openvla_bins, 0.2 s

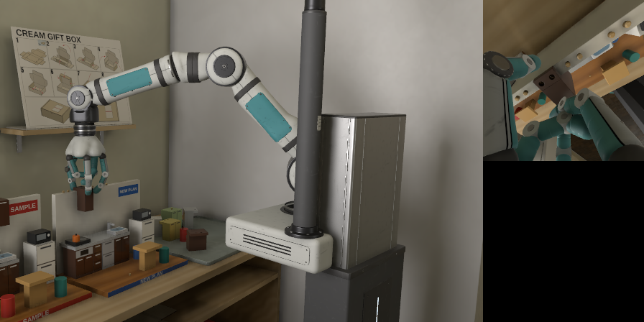R -434 76 1409, 0 99 13, 84 7 -54, 53, tips 0 -55 147, -13 4 121, 14 19 147, -14 19 147, 20 7 93. Base. Camera 534, 3 -99 -14

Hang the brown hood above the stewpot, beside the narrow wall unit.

128 115 127 128 130 128 86 128 128 128 128 128 128 128 128 128 128 128 128 128 128 128 128 128 128
